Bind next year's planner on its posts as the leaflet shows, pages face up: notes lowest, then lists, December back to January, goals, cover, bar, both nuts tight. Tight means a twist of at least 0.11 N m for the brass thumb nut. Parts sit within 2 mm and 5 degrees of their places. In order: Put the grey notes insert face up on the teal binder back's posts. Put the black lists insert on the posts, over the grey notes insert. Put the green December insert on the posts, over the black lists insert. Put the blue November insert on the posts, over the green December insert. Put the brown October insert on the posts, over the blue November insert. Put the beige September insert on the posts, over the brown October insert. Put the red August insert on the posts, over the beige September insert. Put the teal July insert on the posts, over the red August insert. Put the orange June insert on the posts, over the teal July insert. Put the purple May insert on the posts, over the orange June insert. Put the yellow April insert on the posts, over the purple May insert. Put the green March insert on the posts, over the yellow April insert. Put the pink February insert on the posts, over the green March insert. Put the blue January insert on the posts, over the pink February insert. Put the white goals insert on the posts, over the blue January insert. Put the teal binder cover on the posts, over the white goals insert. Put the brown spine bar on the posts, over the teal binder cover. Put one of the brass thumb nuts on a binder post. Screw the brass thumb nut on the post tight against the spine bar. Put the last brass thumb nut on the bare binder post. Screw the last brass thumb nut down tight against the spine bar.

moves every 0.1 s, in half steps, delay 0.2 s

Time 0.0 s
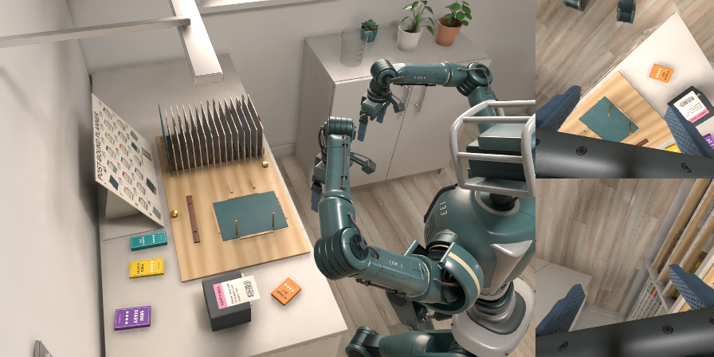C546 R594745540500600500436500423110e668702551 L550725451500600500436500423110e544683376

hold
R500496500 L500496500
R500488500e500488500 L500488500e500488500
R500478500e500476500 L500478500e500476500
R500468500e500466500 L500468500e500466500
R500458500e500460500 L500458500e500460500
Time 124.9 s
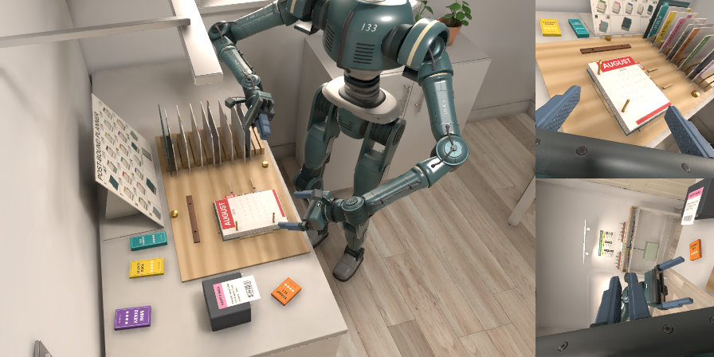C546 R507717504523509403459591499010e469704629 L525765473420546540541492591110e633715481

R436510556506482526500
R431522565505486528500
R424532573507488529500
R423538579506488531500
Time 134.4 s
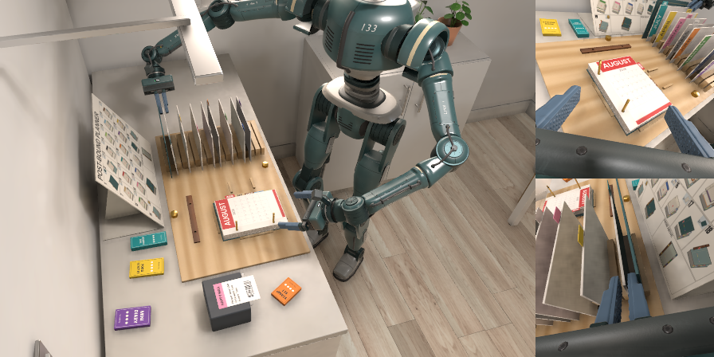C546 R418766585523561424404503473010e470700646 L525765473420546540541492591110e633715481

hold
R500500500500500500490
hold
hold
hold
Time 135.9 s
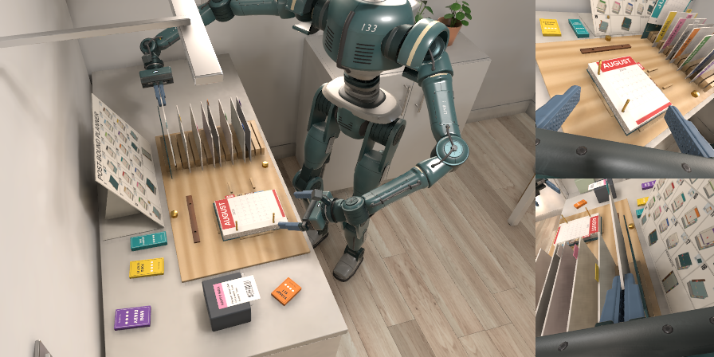C546 R419745578524549416404503474003e471692653 L525765473420546540541492591110e633715481

R508388459477502492500e502474513
R513396455478504490500
R519410444481508485500
R526426435483512482500
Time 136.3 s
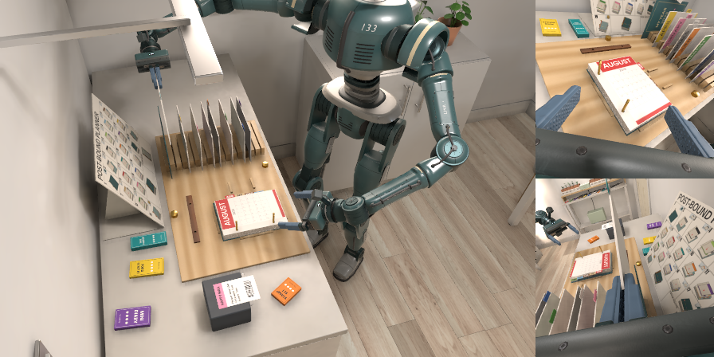C546 R421722569526533409404504474003e471687656 L525765473420546540541492591110e633715481

R536442421487516477500
R545456413490518472500
R549464406491520470500
R551470402492522468500
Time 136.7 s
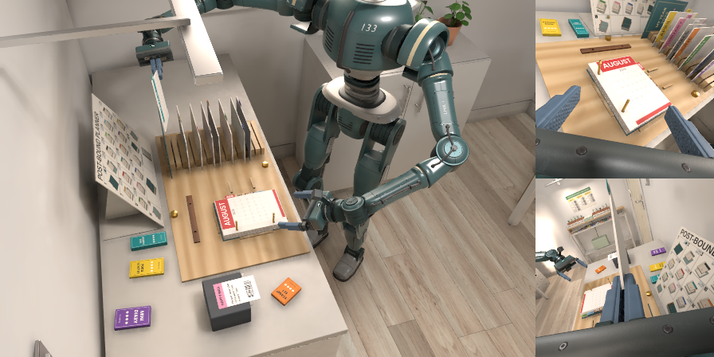C546 R427707555521520404403516482003e471686658 L525765473420546540541492591110e633715481

R551472402493524467500
R552474403495524468500e488496471
R551476405494522469500e485496460
R552480408492522468500
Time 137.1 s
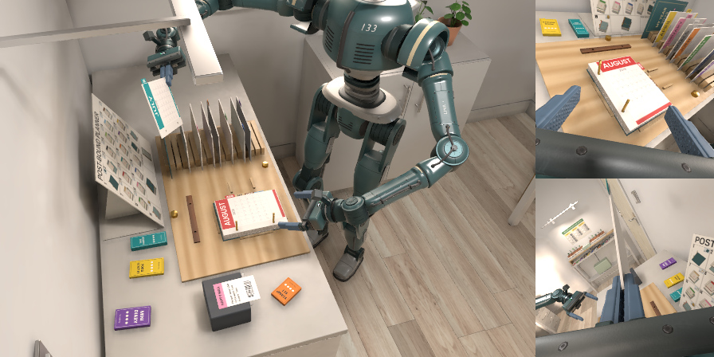C546 R438700535508512401407538497003e470686654 L525765473420546540541492591110e633715481

R552488417492520468500
R553496427493520471500
R555506436492520473500
R557516445492520473500
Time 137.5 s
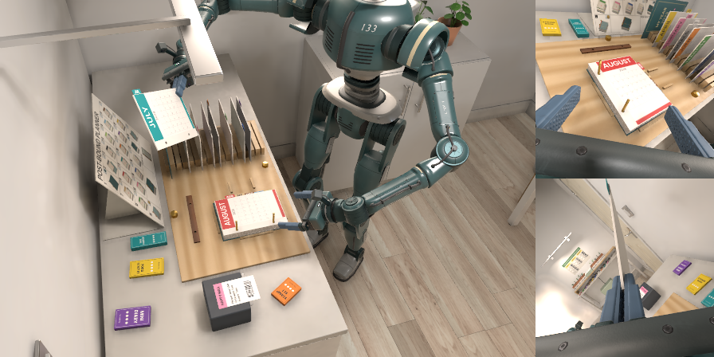C546 R449697516494507400419558508003e467688643 L525765473420546540541492591110e633715481

R557526453492520473500
R558534463491518475500
R559544475491518475500
R560554485492518477500
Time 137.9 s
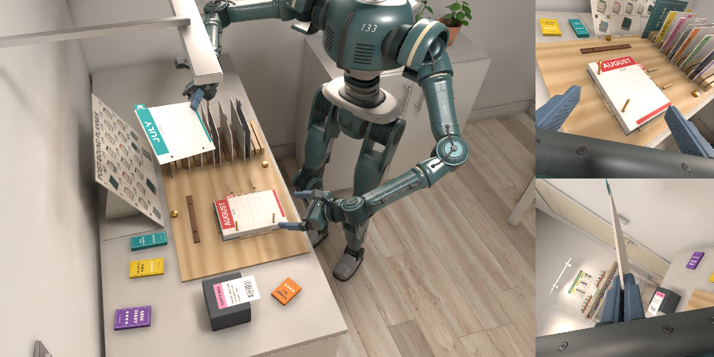C546 R461701505481504402434573516003e468701633 L525765473420546540541492591110e633715481

R563564493492516477500
R565572501491516479500
R568580509491516479500
R568586514491516479500
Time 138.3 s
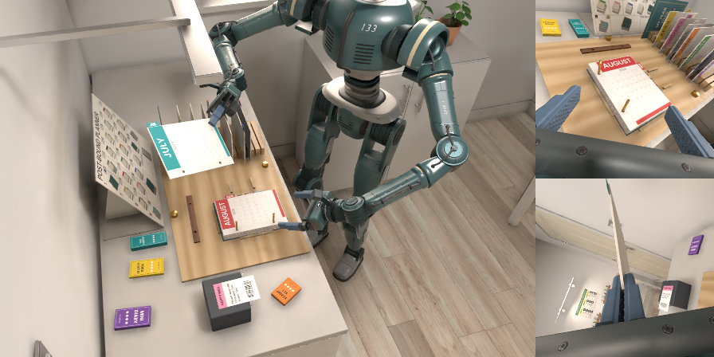C546 R474713502469503405450585519003e475719628 L525765473420546540541492591110e633715481

R567590516491516479500
R567590518490516481500
R567592518492514482500e580568504
R567592518493514480500e578558503
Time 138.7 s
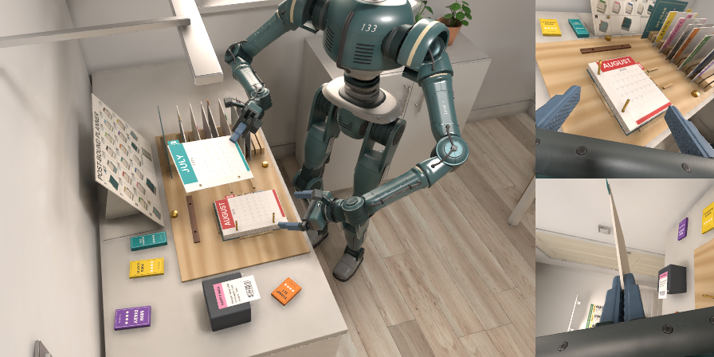C546 R488732505458503409466592518003e491738627 L525765473420546540541492591110e633715481

R568590516493514480500e581552501
R570590517491516479500e584546500
R567590518490516481500
R564588516492514482500
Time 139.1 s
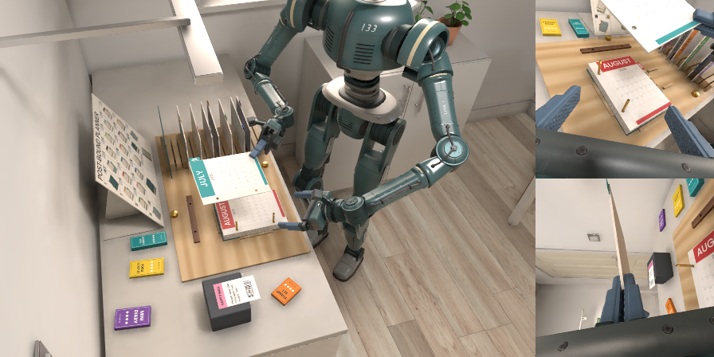C546 R502751509448504414482597516003e508749628 L525765473420546540541492591110e633715481

R548578508494510485500
R531568501497506489500
R514550496498504495500
R504532493
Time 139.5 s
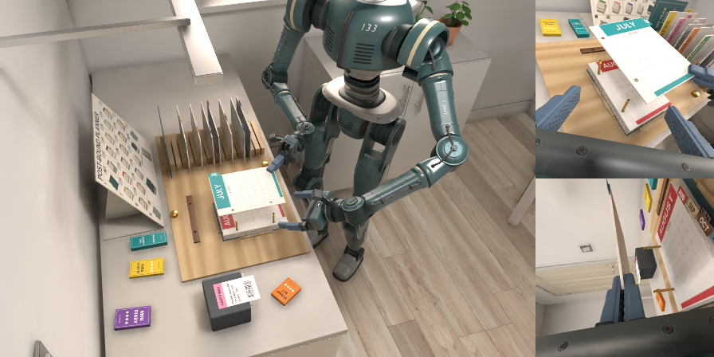C546 R514770511441507420496599511003e521754626 L525765473420546540541492591110e633715481

R498516495
hold
hold
R500498500
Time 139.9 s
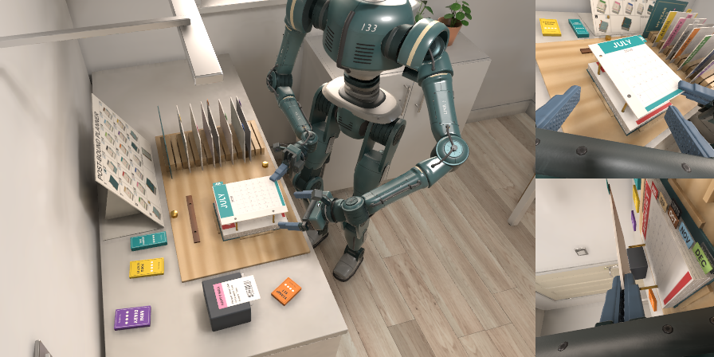C546 R514775511440507420497599511003e523755624 L525765473420546540541492591110e633715481

hold
R502500501
R502500501499498502500
R502504501
R500508500
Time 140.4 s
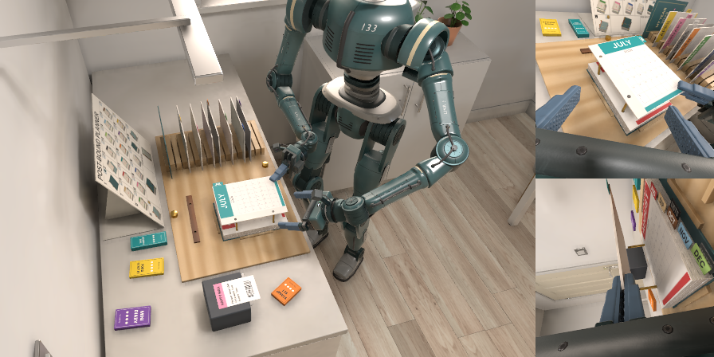C546 R515775511441507420497599511003e523755624 L525765473420546540541492591110e633715481

R500512500
R500512500
R500512500
R500510500
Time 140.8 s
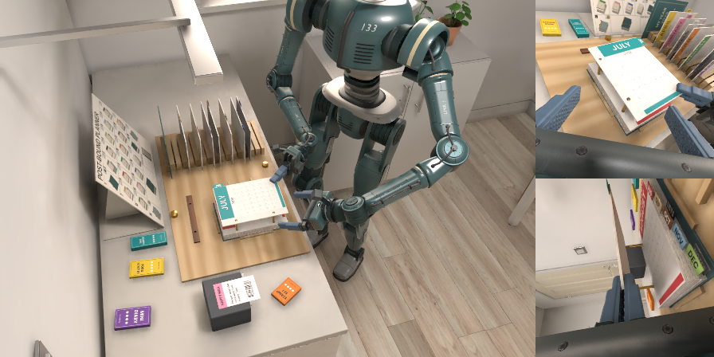C546 R515777511441507420497599511003e523755624 L525765473420546540541492591110e633715481

hold
hold
hold
R501502498504500500500
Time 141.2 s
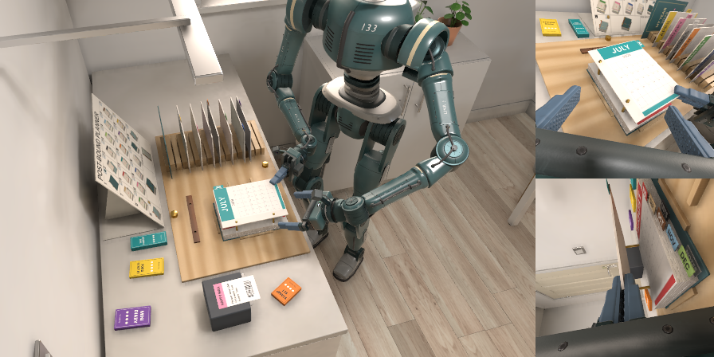C546 R515778511441507420497599511003e523755624 L525765473420546540541492591110e633715481

R501506498508500502500
R502508496510500503500
R502510496510500503500
R502508496510500503500
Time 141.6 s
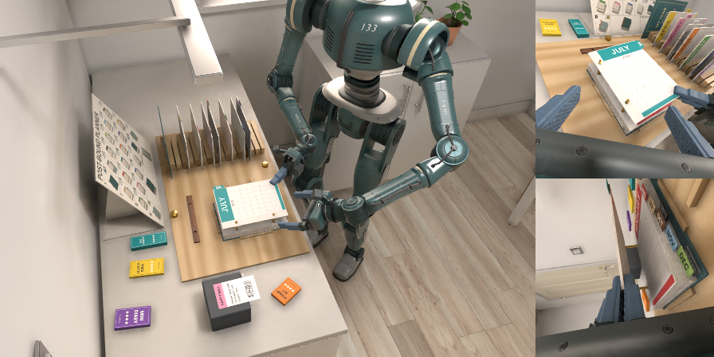C546 R515779511441510420496599516003e523755624 L525765473420546540541492591110e633715481

R500510496512500502540
R500506496508498502540
R499504497504498500540
R500500500500500500540
